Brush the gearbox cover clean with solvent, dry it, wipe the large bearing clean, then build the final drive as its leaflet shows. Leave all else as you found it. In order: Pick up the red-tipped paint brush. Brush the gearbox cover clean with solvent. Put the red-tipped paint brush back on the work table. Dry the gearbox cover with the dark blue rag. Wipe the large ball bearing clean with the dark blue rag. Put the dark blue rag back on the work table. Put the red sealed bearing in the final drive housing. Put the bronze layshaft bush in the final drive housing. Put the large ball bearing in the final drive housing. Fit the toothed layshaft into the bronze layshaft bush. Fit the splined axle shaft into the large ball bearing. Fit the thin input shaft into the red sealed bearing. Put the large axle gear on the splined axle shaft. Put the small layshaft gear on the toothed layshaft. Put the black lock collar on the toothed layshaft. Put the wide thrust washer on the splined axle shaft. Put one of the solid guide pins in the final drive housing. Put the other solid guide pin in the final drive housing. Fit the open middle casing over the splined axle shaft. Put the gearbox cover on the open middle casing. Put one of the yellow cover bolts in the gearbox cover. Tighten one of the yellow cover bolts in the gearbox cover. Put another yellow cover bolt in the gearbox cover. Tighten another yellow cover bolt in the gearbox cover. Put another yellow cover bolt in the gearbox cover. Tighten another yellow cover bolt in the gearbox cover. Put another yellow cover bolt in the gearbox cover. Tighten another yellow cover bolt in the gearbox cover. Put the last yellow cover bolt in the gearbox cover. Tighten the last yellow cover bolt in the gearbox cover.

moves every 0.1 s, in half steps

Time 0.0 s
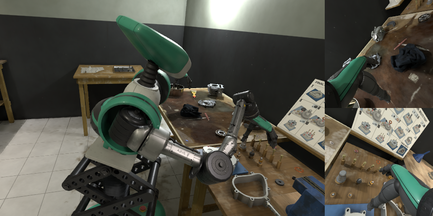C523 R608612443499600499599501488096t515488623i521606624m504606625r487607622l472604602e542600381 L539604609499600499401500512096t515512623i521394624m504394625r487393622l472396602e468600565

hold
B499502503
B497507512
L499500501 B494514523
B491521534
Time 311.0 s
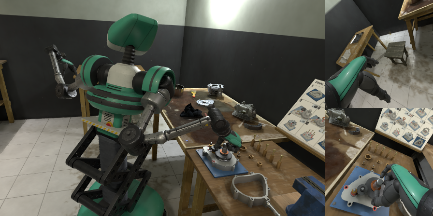C523 R574623441493597525599503515024t517519607i517574608m506543574r490540566l479538559e475606425 L329601629501600499449500414096t515512623i521394624m504394625r487393622l472396602e350607562

R500490500l500501500
R500472500
R500454500
R500442500
R500444500
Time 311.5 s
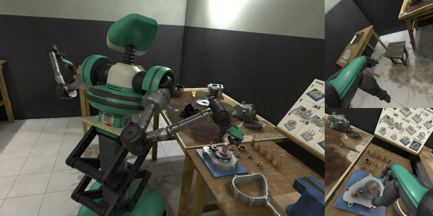C523 R574613441493597525599503515024t517519607i517574608m506543574r490540566l479539559e477603422 L329601629501600499449500414096t515512623i521394624m504394625r487393622l472396602e350607562

R500456500e524500491
R500472500e527514500
Re518512502
hold
hold
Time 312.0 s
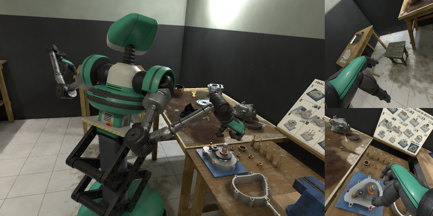C523 R574608441493597525599503515024t517519607i517574608m506543574r490540566l479539559e481604421 L330601629501600499449500414096t515512623i521394624m504394625r487393622l472396602e350607562

hold
R500494500 L500494500
R500480497e499480493 L499478499501500499500e500482500
R500462497501500499500e498464489 L499460499e500464500
R500450497e499454484 L497446497e500450500
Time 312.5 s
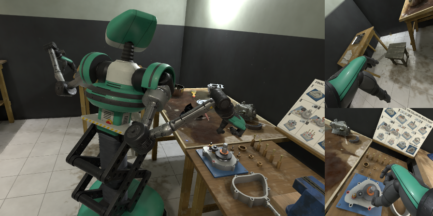C523 R574602441494596526599502515024t517519607i517574608m506543574r490540566l479539559e481600419 L329595629501600500449501414096t515512623i521394624m504394625r487393622l472396602e350603562

R499450499e504454483 L500448497e501452501
R500456500e505458485 L501454501e501454499
R501466501499500501500e502464490 L503468503e504460496
R500480503e500474494 L501484501499500501500e506472495
R500494503
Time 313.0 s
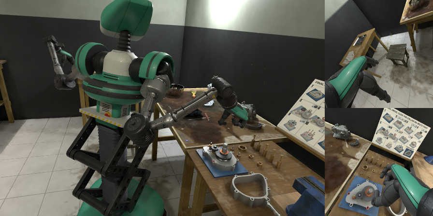C523 R574593441493597525599503515024t517519607i517574608m506543574r490540566l479539559e482590416 L329586629501600500449500414096t515512623i521394624m504394625r487393622l472396602e351592562

hold
hold
hold
R503500500500498500500i500499500 L500498500
R509516510496490498500t500506500i500493500
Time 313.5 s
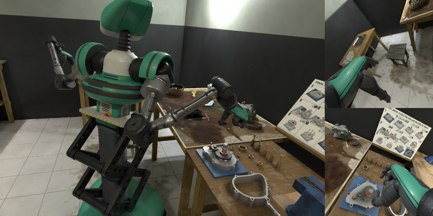C523 R574594441493597525599503516024t517519607i517573608m506543574r490540566l479539559e482590416 L329586629501600500449500414096t515512623i521394624m504394625r487393622l472396602e351592561

R519534524493480495500t501511500i501489500
R527550535492472494500t500502499i501497499
R531558540492466494500t501508497i502492496m500500498r500501498l500500498
R532560541490464492500t500499500i500497500m500500501r500501500l500500501
R531558540489464491500t500501501m500500501r500500501l500500501
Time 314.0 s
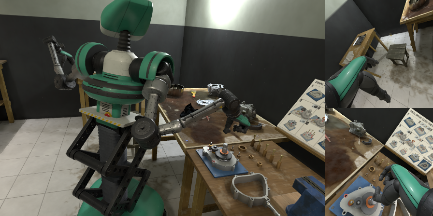C523 R582608451492599515590501543010t517528606i518562607m506543574r490541565l479539559e488593417 L330586629501600500449500414096t515512623i521394624m504394625r487393622l472396602e351592561

R529558541489464491500t500501501
R529558541490464492500i500499500
R531558543492464491500t501508497i502492496m500500498r500500498l500500498
R532560541492466491500t500501500i500500499m500501500r500500499l501500500
R532562541490466492500
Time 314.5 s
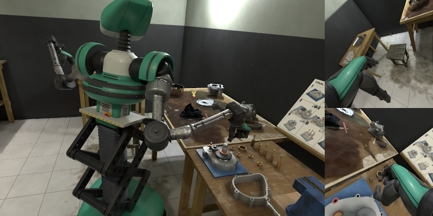C523 R590625461496600504572500570005t518532606i519560606m506544574r490540565l479539559e497595418 L330586629501600500449500414096t515512623i521394624m504394625r487393622l472396602e351592561

R532560541490468492500i499505502m500500501r500500501l500500501
R529548538495476494500
R523536531496486496500
R513518518
hold
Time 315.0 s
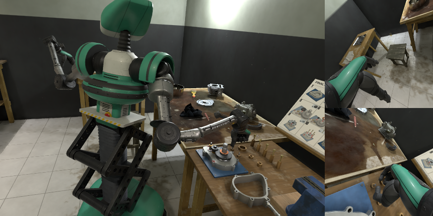C523 R596634468499600499560502580008t517530606i518563608m507544574r490540566l478539560e506597419 L330586629501600500449500414096t515512623i521394624m504394625r487393622l472396602e351592561

hold
hold
R497512500501500499500
R499526501
R499530501
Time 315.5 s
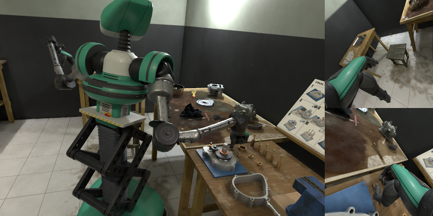C523 R595638469500600500560501580008t517530606i518563608m507544574r490540566l478539560e505598420 L329586629501600500449500414096t515512623i521394624m504394625r487393622l472396602e351592561

R500522500
R500514500
R500504500
hold
hold
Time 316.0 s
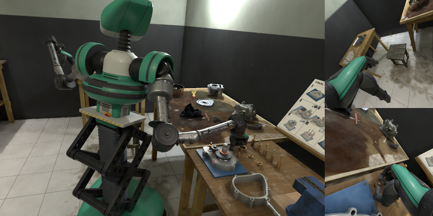C523 R595640469500600500560501580008t517530606i518563608m507544574r490540566l478539560e505599421 L330586629501600500449500414096t515512623i521394624m504394625r487393622l472396602e351592561

Rt500503500i500497500
Rt500505500i500495500
hold
Ri501495500
Ri501495500
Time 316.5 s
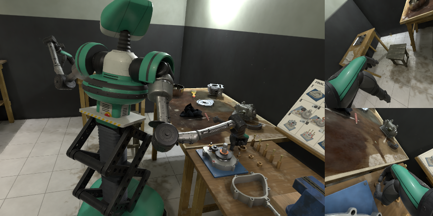C523 R595640469500600500560501580000t517535607i519557608m507543574r490540566l478539560e505599421 L330586629501600500449500414096t515512623i521394624m504394625r487393622l472396602e351592561

Rt500501500i501495500
Rt500502500i500495500
Rt500501500i500498500
Rt500501498i500498498m500500499r500500499l501500499
Rt501502498i501497498m500500497r500500497l501500497
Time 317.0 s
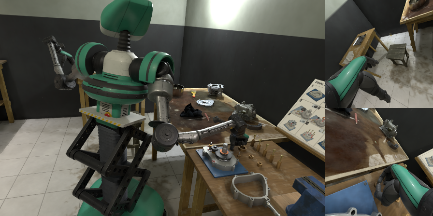C523 R595640469500600500560501580000t517536606i519554608m507543574r490540565l479539559e505599421 L330586629501600500449500414096t515512623i521394624m504394625r487393622l472396602e351592561

Rt501504498i501496498
Rm500500497r500500497l500500497
Rm500500497r500500497l500500498
Rm500500497r500500497l500500498
Rm500500497l500501498
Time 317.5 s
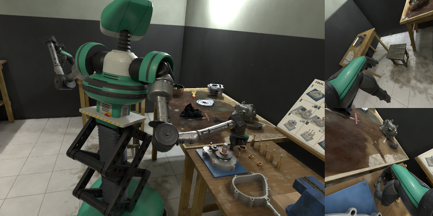C523 R595640469500600500560500580000t518536606i519554608m507544569r490540561l479539555e505599421 L330586629501600500449500414096t515512623i521394624m504394625r487393622l472396602e351592561

R500496500m500500497r500501498
R499482499
R499462499m500501498l500501499
R497436500r499501499
R490420498i501496498
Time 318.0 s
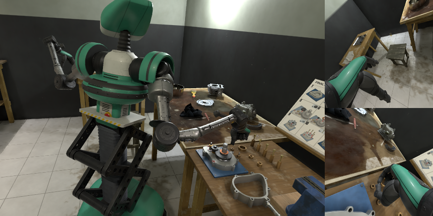C523 R595630469500600500560500580000t518537606i519553608m507545565r490541559l478541553e506597419 L330586629501600500449500414096t515512623i521394624m504394625r487393622l472396602e351592561

R454432491m500500499r500501499l500500499
R413458482
R388480478
R385496477
R393512481
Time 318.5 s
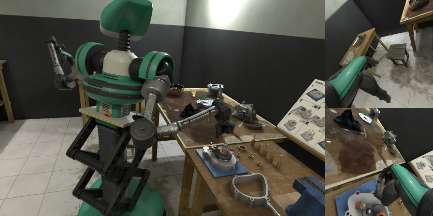C523 R571622464501600500560500580000t518537606i520553608m507544564r490542558l478541552e485594418 L329586629501600500449500414096t515512623i521394624m504394625r487393622l472396602e351592561

R412526483500500503500e393472519
R445536490e433462504
R480540496e474466489
R499528499e496482490
Re502494496
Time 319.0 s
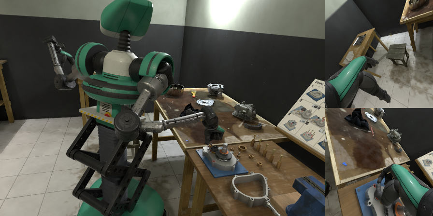C523 R562630462499600500560501580000t518537606i520553608m507544564r490542558l478541552e470587420 L330586629501600500449500414096t515512623i521394624m504394625r487393622l472396602e351592561

hold
hold
R500500500503500497500e492496500
R500504500505502493500e486490502
R500506500503502492500e484486501
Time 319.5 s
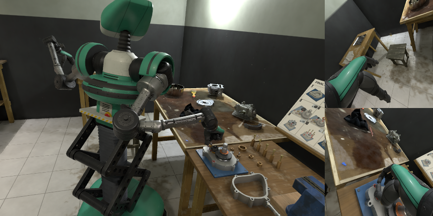C523 R562631462502600501561497580000t518537606i520553608m507544564r490542558l478541552e468586420 L330586629501600500449500414096t515512623i521394624m504394625r487393622l472396602e351592561

R501504501503500492500e487484498
hold
R501502499e500486492
R500504500e504480486
R500504500e504478486
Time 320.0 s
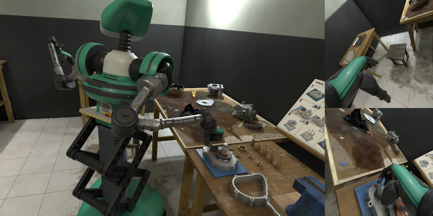C523 R562632462505600502560495580000t518537606i520553608m507544564r490542558l478541552e467582418 L330586629501600500449500414096t515512623i521394624m504394625r487393622l472396602e351592562

Re503480489
R500502500e502484490
Re500492494
hold
hold
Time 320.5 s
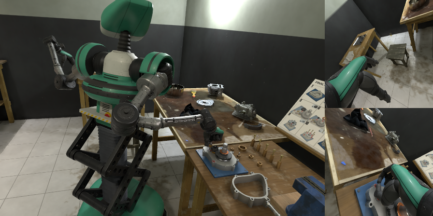C523 R562632462505600503560495580000t518536606i520553608m507544564r490542558l478541552e468579416 L330586629501600500449500414096t515512623i521394624m504394625r487393622l472396602e351592562

hold
R499504499501500501500
R500508500500500503500
R500506500500500503500
hold
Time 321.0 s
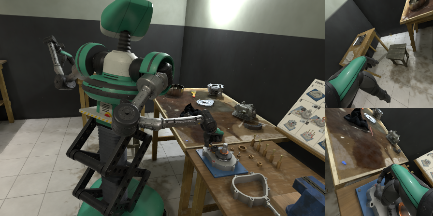C523 R562633462504600503560496580000t518537606i520553608m507544564r490542558l478541552e468579416 L330586629501600500449500414096t515512623i521394624m504394625r487393622l472396602e351592562

hold
Rt500503499
Rt500501500i500499500
Rt500499500i500501500
Rt500498500
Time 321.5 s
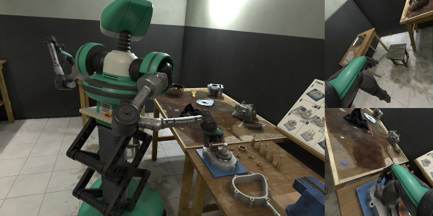C523 R562633462504600503560496580000t518536606i520554609m507544564r490542558l478541552e468579416 L330586629501600500449500414096t515512623i521394624m504394625r487393622l472396602e351592562

Rt500498500i500502500
Rt500497500i500503500
Rt500496500i500504500
Rt500498500i499505500m500499504r500499503l500500502
Rt500501500m500500506r500497503l500500503
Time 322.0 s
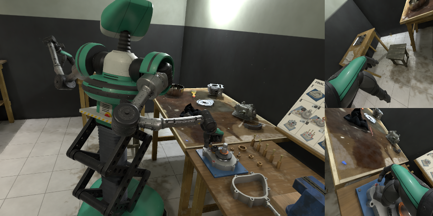C523 R562633462504600503560496580005t517532606i519559608m507544567r490541560l478541554e468579416 L330586629501600500449500414096t515512623i521394624m504394625r487393622l472396602e351592562

Ri499502499m500499507r500497504l500500503
Ri499501499m500500505r500499503l501498504
Rm500500504r500500502
Rr500500502l501499503
Rr500500502l500500502
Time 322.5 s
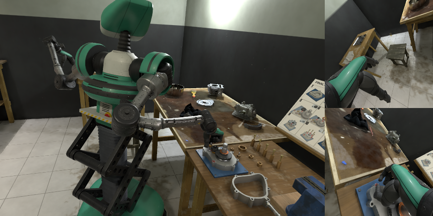C523 R562633462504600503560496580004t517533606i518561608m507544574r490539564l479539559e468579416 L330586629501600500449500414096t515512623i521394624m504394625r487393622l472396602e351592562

hold
R500496500r500501501
R500484500r500501501
R501468499
R509454498e509502498
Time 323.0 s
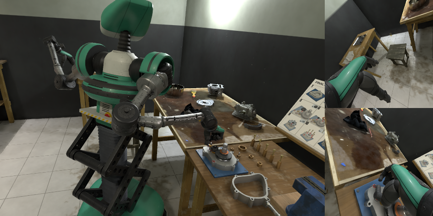C523 R562629462504600503560496580004t517533606i518561608m507544574r490540566l479539560e468578415 L330586629501600500449500414096t515512623i521394624m504394625r487393622l472396602e351592562

R523452495e521522500
R559460487e560548497
R593472478e598544486
R610474476e615538487
R603470477e609528495
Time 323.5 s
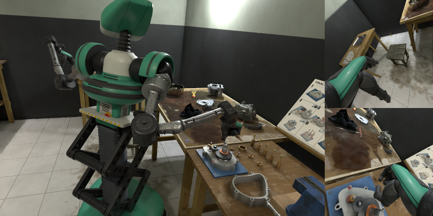C523 R582619458503600503560496580004t517533606i518561608m507544574r490540566l479539560e486587413 L330586629501600500449500414096t515512623i521394624m504394625r487393622l472396602e351592561

R557460486e565510497
R506454495
R472462501
R463476507
R476490506
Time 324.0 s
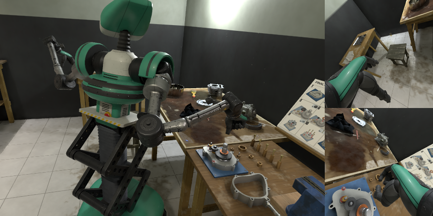C523 R581611457504600503560495580004t517533606i518561608m507544574r490540566l479539560e491587413 L329586629501600500449500414096t515512623i521394624m504394625r487393622l472396602e351592561

hold
hold
hold
B501500500
B506504500
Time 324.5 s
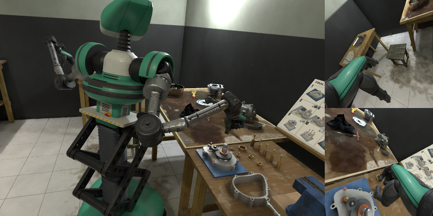C523 R581611458504600503560495580004t517533606i518561608m507544574r490540566l479539560e491587413 L330586629501600500449500414096t515512623i521394624m504394625r487393622l472396602e351592561

B515510500
B525517500
B534523500
B540527500
B542528500
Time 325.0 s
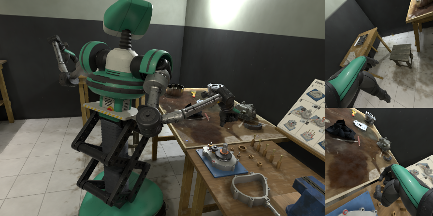C523 R580611477504600503560496580004t517533606i518561608m507544574r490540566l479539560e490587430 L328586649501600500449500414096t515512623i521394624m504394625r487393622l472396602e350592578

B541528500
B537525500
B530520500
B521514500
hold
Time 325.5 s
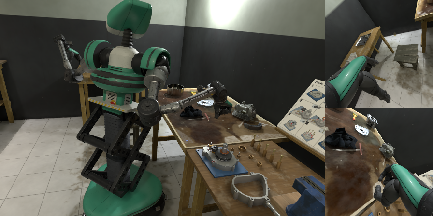C523 R579610497504600502560496580004t517533606i518561608m507544574r490540566l479539560e488587451 L327587669501600499449500414096t515512623i521394624m504394625r487393622l472396602e349592599

hold
hold
hold
hold
hold
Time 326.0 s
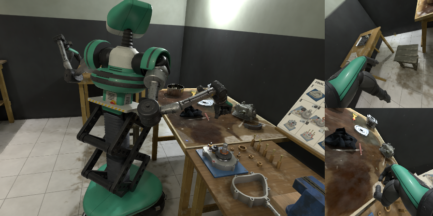C523 R579611496504600503560496580004t517533606i518561608m507544574r490540566l479539560e488587451 L327586668501600499449500414096t515512623i521394624m504394625r487393622l472396602e349592600

hold
hold
hold
hold
hold
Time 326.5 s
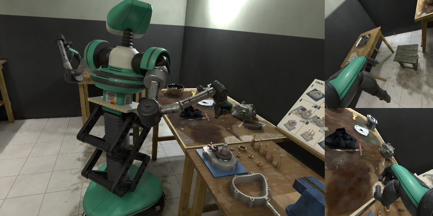C523 R579611496504600503560496580004t517533606i518561608m507544574r490540566l479539560e488587451 L327586668501600500449500414096t515512623i521394624m504394625r487393622l472396602e349592600

R505506490500510500500t500497500i499502500
R511512476500524500500
R517520463501540501500i500502500
R522526453500550503500
R524530446500560503500
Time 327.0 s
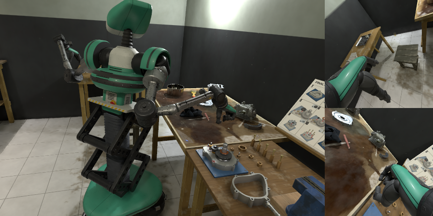C523 R583615487503600502582497557008t517531606i518563608m507544574r490540566l479539560e485588453 L327586668501600500449500414096t515512623i521394624m504394625r487393622l472396602e349592600

R527532443499564501500
R527532443499566501500
R527532443499566501500
R527534440500568503500
R527534440500568503500
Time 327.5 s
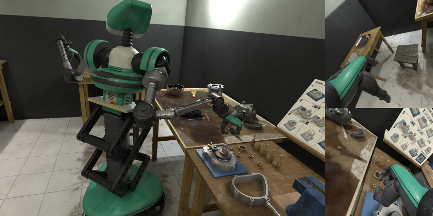C523 R590624472501600501600499500008t517531606i518563608m507544574r490540566l479539560e483593456 L327586668501600500449500414096t515512623i521394624m504394625r487393622l472396602e349592600

R527532443499566501500
R527530446499562501500
R525528450499554501500
R522526453499542501500
R519524458499528501500
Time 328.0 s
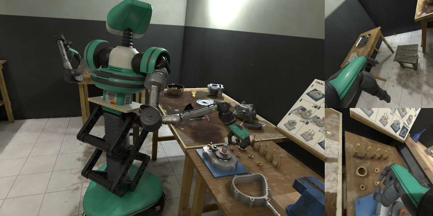C523 R596632458500600500589500454008t517531606i518563608m507544574r490540566l479539560e490600460 L327586668501600500449500414096t515512623i521394624m504394625r487393622l472396602e349592600

R517522465499514501500
R511514479
hold
R500498500499500499500
hold
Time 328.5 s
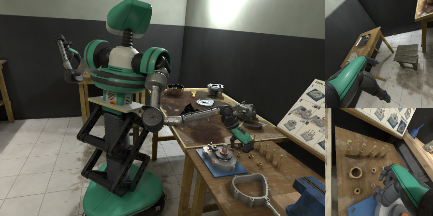C523 R598634454499600500587500451008t517531606i518563608m507544574r490540566l479539560e493600461 L327586668501600500449500414096t515512623i521394624m504394625r487393622l472396602e349592600

R500502500
R501512501
R501524501499500501500
R501526501
R500524500
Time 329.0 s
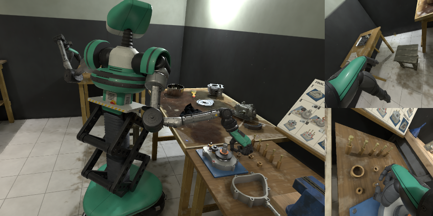C523 R598639455499600499587500451008t517531606i518563608m507544574r490540566l479539560e492601461 L327586668501600500449500414096t515512623i521394624m504394625r487393622l472396602e349592600

R500514500
hold
hold
Rt500503500i500497500
Rt500505500i500495500
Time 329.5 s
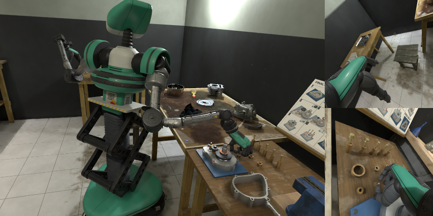C523 R598640455499600499587500451006t517532606i518562608m507544574r490540566l479539560e492602462 L327586668501600500449500414096t515512623i521394624m504394625r487393622l472396602e349592600

hold
Ri501495500
Ri501495500
Rt500501500i501495500
Rt500502500i500495500
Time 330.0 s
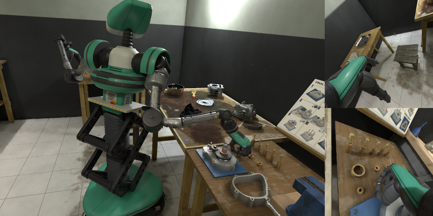C523 R598640455499600499587500451000t517536606i519555608m507544574r490540566l479539560e492602462 L327586668501600500449500414096t515512623i521394624m504394625r487393622l472396602e349592600

Rt500499500i500499500
Rt500501498i500498498m500500499r500500499l500500499
Rt501503498m500500497r500500497l501500497
Rt501505498i501496498
Rm500500497r500500497l501500497
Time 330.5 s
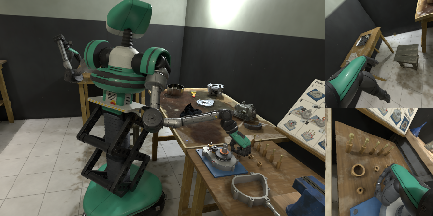C523 R598640455499600499587500451000t518537606i519554607m507544571r490540563l479539557e492602462 L327586668501600500449500414096t515512623i521394624m504394625r487393622l472396602e349592600

Rt500503499m500500497r500500497l500500498
Rm500500497l500500498
Rm500500497r500500497l500500498
R500496500m500500497r500501498l500501498
R497478500
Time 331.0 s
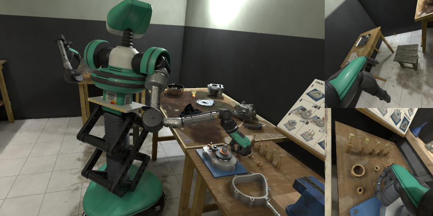C523 R598639455499600499587500451000t518537606i519554608m507544567r491540559l479540554e492602462 L327586668501600500449500414096t515512623i521394624m504394625r487393622l472396602e349592600

R496454498499502499500m500500497r499501499l500501499
R489424494499504499500
R478398488500506500500
R467386481501512501500i500496498m500501500r500501499l500501499
R456390475501522501500e498472477
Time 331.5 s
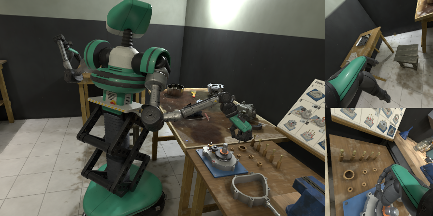C523 R592616452500600499583499445000t517536606i519553608m507544564r490541558l478541552e492598458 L327586668501600500449500414096t515512623i521394624m504394625r487393622l472396602e349592600

R438424464500538500500
R420460454500554500500
R409486447500564500500
R408500446501568501500
R412524448501562501500
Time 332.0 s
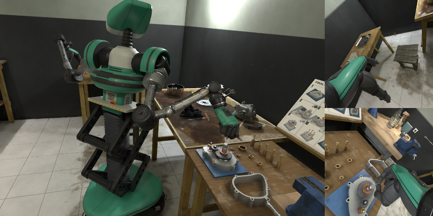C523 R571609439500600499545499411000t517536606i519553608m507545565r490542558l478542552e483598459 L327586668501600500449500414096t515512623i521394624m504394625r487393622l472396602e349592600

R423548454500552500500e448514529
R445576466499532501500e446510530
R468592480500514503500e447492516
R483582491e455478501
R489560494500502500500e468476494
